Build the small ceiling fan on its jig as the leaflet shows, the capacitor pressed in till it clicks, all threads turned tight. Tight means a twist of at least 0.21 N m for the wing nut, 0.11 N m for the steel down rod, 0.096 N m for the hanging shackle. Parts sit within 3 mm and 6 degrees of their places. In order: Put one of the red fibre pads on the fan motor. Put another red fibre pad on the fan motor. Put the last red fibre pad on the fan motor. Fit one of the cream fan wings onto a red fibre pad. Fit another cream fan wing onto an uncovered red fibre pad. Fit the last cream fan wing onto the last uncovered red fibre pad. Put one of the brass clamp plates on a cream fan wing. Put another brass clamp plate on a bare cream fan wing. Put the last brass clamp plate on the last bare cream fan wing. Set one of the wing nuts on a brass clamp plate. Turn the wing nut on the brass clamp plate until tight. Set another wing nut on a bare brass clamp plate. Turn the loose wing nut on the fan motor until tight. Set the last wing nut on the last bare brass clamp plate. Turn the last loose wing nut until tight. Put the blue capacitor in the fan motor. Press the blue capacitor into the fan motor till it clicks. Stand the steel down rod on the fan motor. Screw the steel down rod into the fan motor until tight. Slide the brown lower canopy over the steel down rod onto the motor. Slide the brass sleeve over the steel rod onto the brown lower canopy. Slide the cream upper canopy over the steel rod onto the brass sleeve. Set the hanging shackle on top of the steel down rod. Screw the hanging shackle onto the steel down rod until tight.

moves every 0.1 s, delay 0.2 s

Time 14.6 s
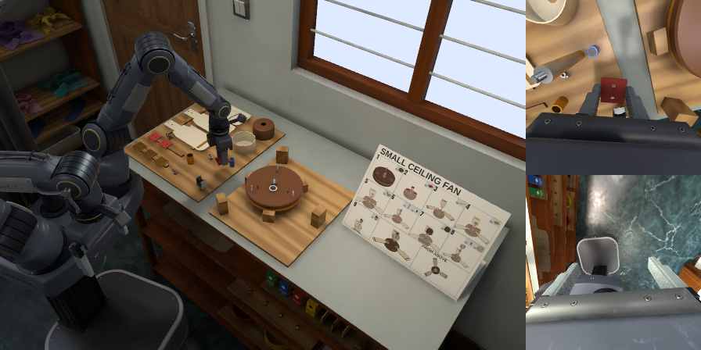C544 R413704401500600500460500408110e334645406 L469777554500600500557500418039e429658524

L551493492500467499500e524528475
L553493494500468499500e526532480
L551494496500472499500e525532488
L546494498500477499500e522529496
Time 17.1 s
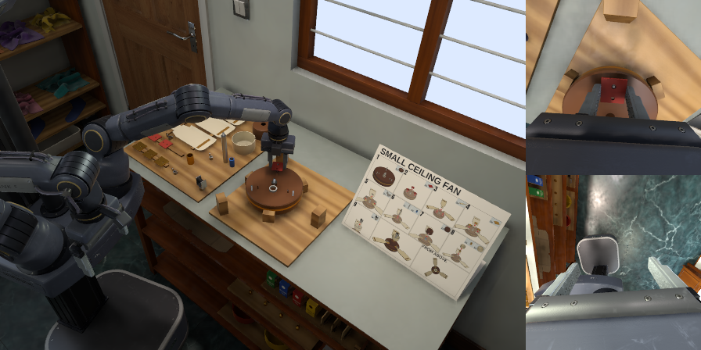C544 R413704401500600500460500408110e334645406 L512779547500600499598499481039e450685513

L499505500
L498505500
L498505500500500500515
hold
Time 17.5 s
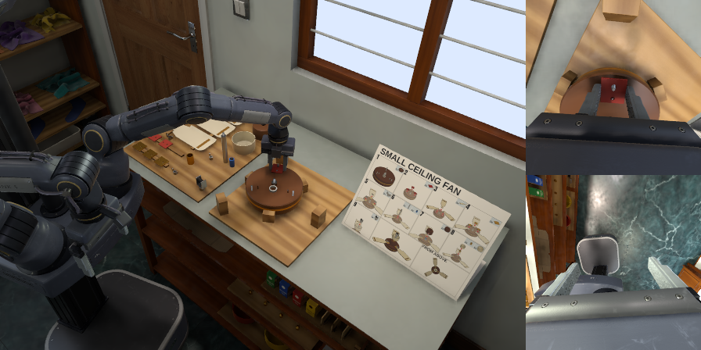C544 R413704401500600500460500408110e334645406 L512781547500600499598499481039e451687513

hold
hold
hold
hold
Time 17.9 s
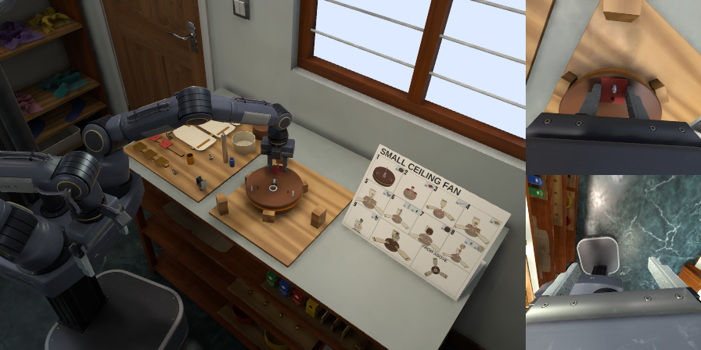C544 R413704401500600500460500408110e334645406 L512782547500600499598500481054e451687513

hold
hold
L499492500
L497484501500500500504
L489477503
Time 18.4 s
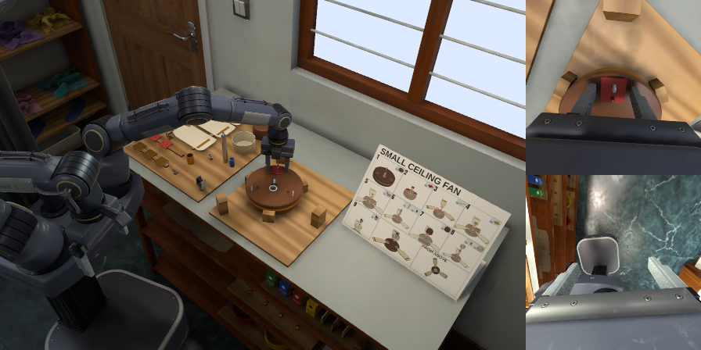C544 R413704401500600500460500408110e334645406 L512781547500600499598500481054e451686513

L477477506
L461483510500502500500e480471497
L448493514500505500500e478469500
L441501517500506500500e477470505
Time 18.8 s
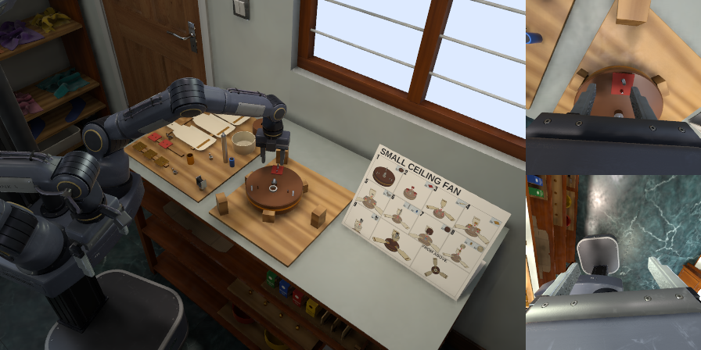C544 R413704401500600500460500408110e334645406 L500773550500600499598499479058e445677512

L440505518500507500500e479473511
L440507519500508500500e480476516
L442506520500508501500
L443506522500508501500
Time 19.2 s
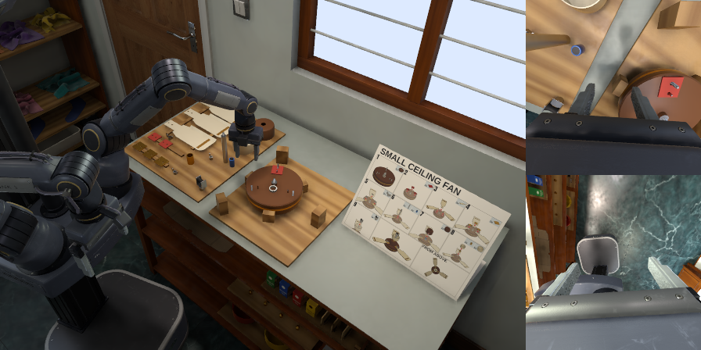C544 R413704401500600500460500408110e335645406 L476775558501600499595499469058e435664517

L442507525500509501500
L444507526500509500500
L444506527500509500500
L445506529500510501500
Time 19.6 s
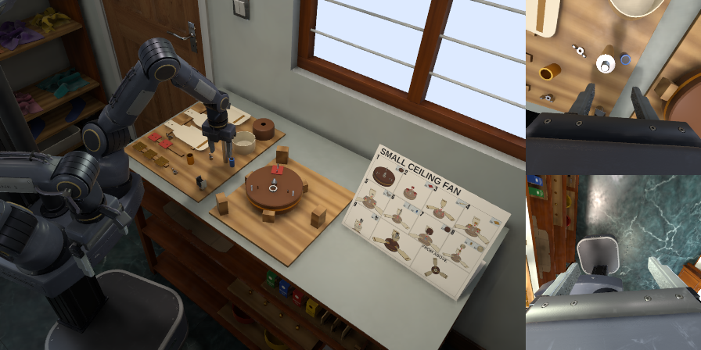C544 R413704401500600500460500408110e335645406 L452778568501600499590499457058e427657529

L446506531501510501500e484494534
L448506532501509500500e485497534
L448506533500508500500
L450507534500508500500
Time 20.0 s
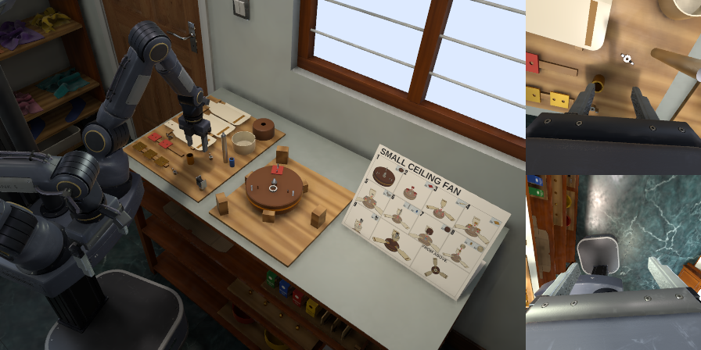C544 R413704401500600500460500408110e335645406 L430781581501600500584499445058e419653545

L452507535500507500500
L457506533501506500500
L462505529501505501500
L469505523500504501500
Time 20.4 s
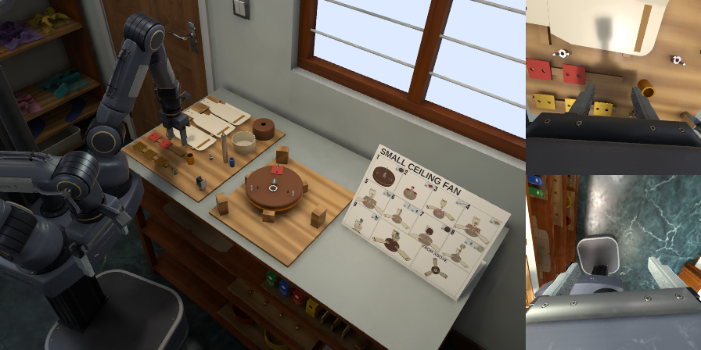C544 R413704401500600500460500408110e335645406 L411784595501600500578499437058e414655559

L476505518
L483506513
L490506507
L495504503
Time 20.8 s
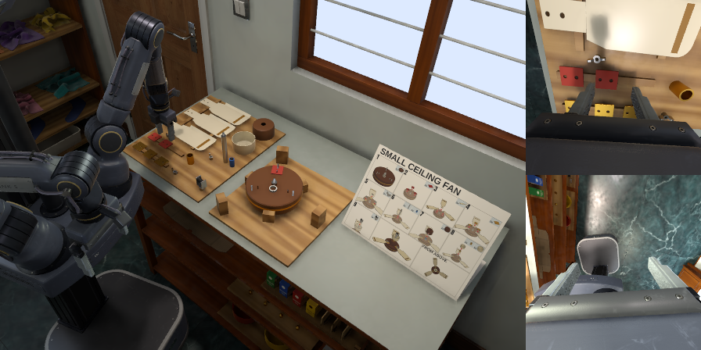C544 R413704401500600500460500408110e335645406 L403786602500600499576499435058e413658567

hold
hold
hold
L499504500501501500500
L499511500
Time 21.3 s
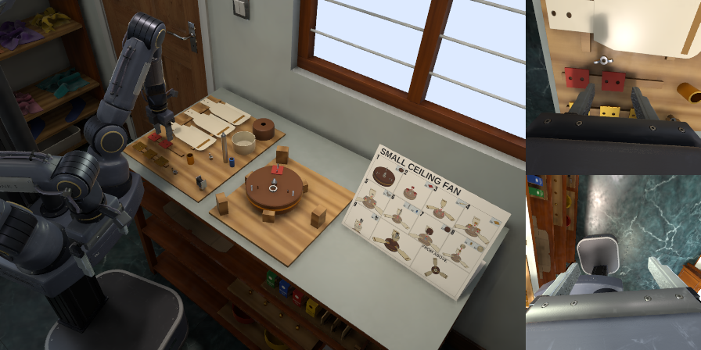C544 R413704401500600500460500408110e335645406 L402787603500600500576500435058e413659568

L499517499
L499519499
L499516500
L499510500500501499460
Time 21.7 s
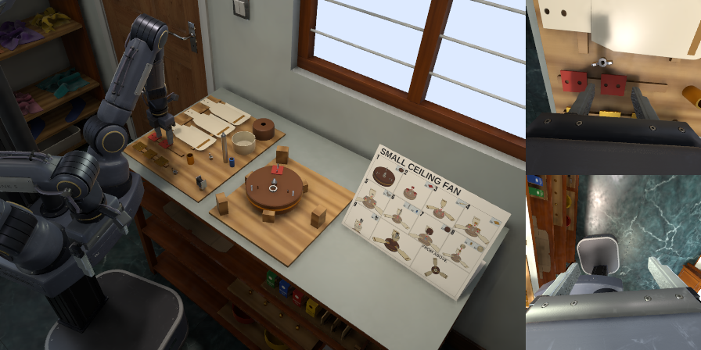C544 R413704401500600500460500408110e335645406 L402794603500600500576500435058e415664573

L499505500500501499460
L499502500500500500460
hold
hold
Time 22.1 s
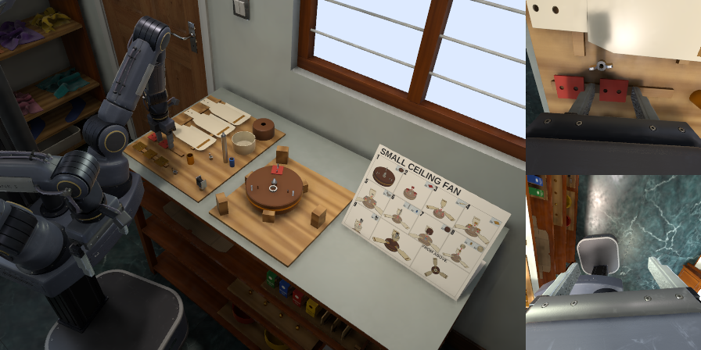C544 R413704401500600500460500408110e335645406 L402797603500600500575500434058e415666576

L499499499500500500460
L499499499500500500490
L499499499500500500490
L499499500500500500490
hold
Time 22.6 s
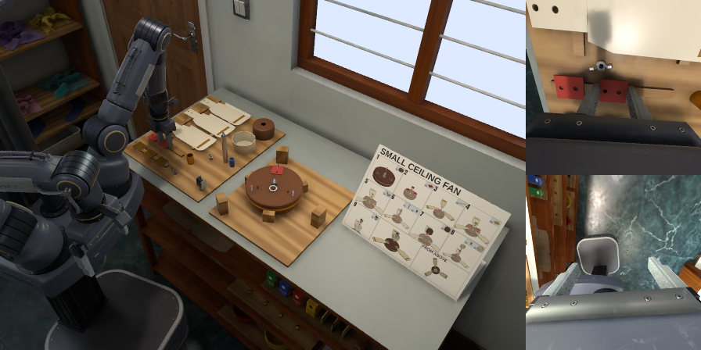C544 R413704401500600500460500408110e335645406 L402797603500600500575500434043e415666575

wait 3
L499493499
L501485498
L508477493
L518473487
